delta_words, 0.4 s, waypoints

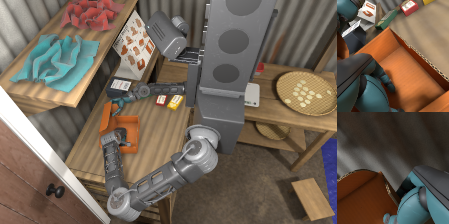R -331 1077 799, -38 35 -86, -92 -2 39, 6, tips 16 33 122, 16 61 124, 6 48 66, -10 41 57. L -266 1189 690, 0 100 1, -7 1 -100, 20, tips 16 -22 124, 15 -70 125, 7 -43 74, -10 -40 66. Base. Camera 1216, -1 80 60, 100 2 0

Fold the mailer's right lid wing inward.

R right 3 down 2 near 5 ccw 1 close 2t500500500i500499500m500499499r500500500 L right 6 down 12 near 2 tipaway 0 close 2t500496500i500496501m500500500r500500500
